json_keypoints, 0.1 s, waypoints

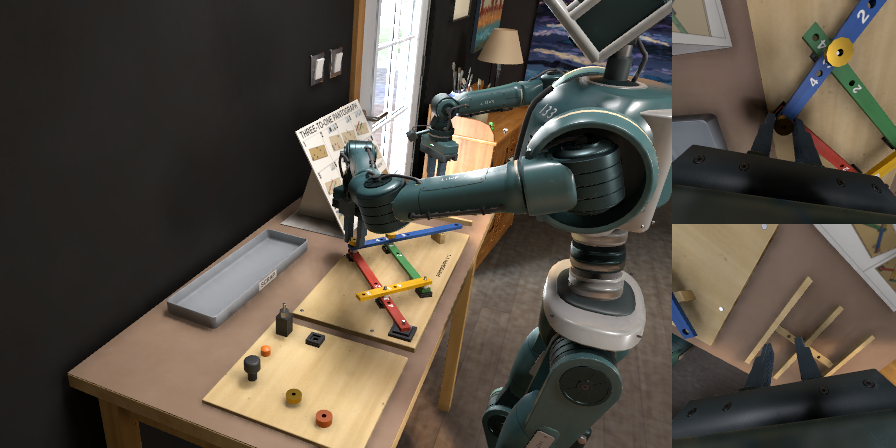R 389 -400 99, 0 0 -100, 76 -65 0, 30. L 486 -34 55, 0 -1 -100, -94 35 0, 26. Base. Camera 102 1058 642, 33 -84 -43, -92 -39 4
{"right": {"points": [388.9, -399.5, 218.6, 370.1, -383.7, 98.5, 408.4, -416.1, 98.7]}, "left": {"points": [486.5, -33.3, 175.0, 465.0, -26.5, 54.9, 507.7, -42.3, 55.0]}, "base": [0.0, 0.0, 0.000]}

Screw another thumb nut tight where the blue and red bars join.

{"right": {"points": [388.7, -399.0, 218.6, 369.9, -383.8, 98.4, 408.4, -415.8, 98.8]}, "left": {"points": [486.4, -33.3, 175.1, 477.4, -17.6, 55.0, 495.5, -51.2, 55.3]}, "base": [0.4, -0.2, 0.000]}
